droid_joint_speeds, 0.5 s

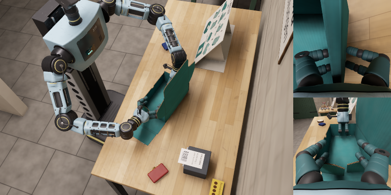R joints 24 39 -34 85 123 -61 3, 495 -89 896, 12 97 -22, 99 -13 -1, 70, tips 19 -43 129, 19 43 129, -19 43 129, -19 -43 129. L joints 69 31 -85 75 81 -75 -53, 530 130 812, -2 -14 -99, 11 98 -15, 11, tips 19 15 106, 19 -12 105, -19 -12 105, -19 14 105. Torso joints 689. Base. Camera 931 -696 2119, -33 43 -84, 87 47 -10

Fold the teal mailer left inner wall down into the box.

[0.00, 0.00, 0.00, 0.00, 0.00, 0.00, 0.00, 0.38, 0.000, 0.000, 0.000, 0.000, 0.000, 0.000, 0.000, 0.000, 0.000, 0.000, 0.000, 0.000, 0.00, -0.01, -0.01, -0.02, -0.01, 0.01, 0.00, 1.00, 0.000, -0.013, -0.004, 0.000, 0.016, -0.007, 0.000, 0.015, -0.007, 0.000, -0.017, -0.011, 0.000, 0.000, 0.000, 0.000]
